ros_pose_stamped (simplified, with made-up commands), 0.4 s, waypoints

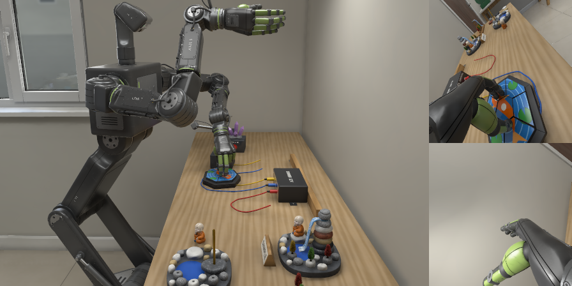R 558 -94 631, 72 67 15, 69 -69 -23, 96, tips 15 -12 123, 21 106 124, 4 106 125, -13 107 122, -28 104 102. L 352 99 42, 1 -2 -100, -48 88 -2, 51, tips 15 -13 124, 24 -79 126, 6 -80 125, -10 -41 57, -21 -41 52. Base. Camera 753 -1347 579, -27 92 -27, 96 28 -1
right_pose: {position: {x: 0.5583, y: -0.0937, z: 0.6309}, orientation: {x: -0.629, y: -0.166, z: -0.670, w: 0.358}}
right_gripper: {position: 0.0960}
right_thumb: {thumb_x: 0.0149, thumb_y: -0.0120, thumb_z: 0.1231}
right_index: {index_x: 0.0211, index_y: 0.1056, index_z: 0.1242}
right_middle: {middle_x: 0.0039, middle_y: 0.1063, middle_z: 0.1253}
right_ring: {ring_x: -0.0125, ring_y: 0.1067, ring_z: 0.1216}
right_little: {little_x: -0.0281, little_y: 0.1044, little_z: 0.1022}
left_pose: {position: {x: 0.3519, y: 0.0986, z: 0.0422}, orientation: {x: -0.249, y: 0.968, z: -0.011, w: 0.003}}
left_gripper: {position: 0.0512}
left_thumb: {thumb_x: 0.0151, thumb_y: -0.0134, thumb_z: 0.1243}
left_index: {index_x: 0.0241, index_y: -0.0792, index_z: 0.1255}
left_middle: {middle_x: 0.0062, middle_y: -0.0800, middle_z: 0.1251}
left_ring: {ring_x: -0.0096, ring_y: -0.0413, ring_z: 0.0575}
left_little: {little_x: -0.0214, little_y: -0.0408, little_z: 0.0525}
base: {forward: 0.0000, left: 0.0000, turn_left: 0.000}

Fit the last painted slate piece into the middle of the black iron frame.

right_pose: {position: {x: 0.5584, y: -0.0937, z: 0.6308}, orientation: {x: -0.629, y: -0.166, z: -0.670, w: 0.359}}
left_pose: {position: {x: 0.3528, y: 0.0993, z: 0.0522}, orientation: {x: -0.249, y: 0.968, z: -0.011, w: 0.003}}
left_gripper: {position: 0.0559}
left_thumb: {thumb_x: 0.0151, thumb_y: -0.0099, thumb_z: 0.1243}
left_index: {index_x: 0.0241, index_y: -0.0808, index_z: 0.1256}
left_middle: {middle_x: 0.0061, middle_y: -0.0814, middle_z: 0.1252}
left_ring: {ring_x: -0.0097, ring_y: -0.0408, ring_z: 0.0575}
left_little: {little_x: -0.0207, little_y: -0.0400, little_z: 0.0534}
base: {forward: -0.0001, left: -0.0001, turn_left: 0.000}
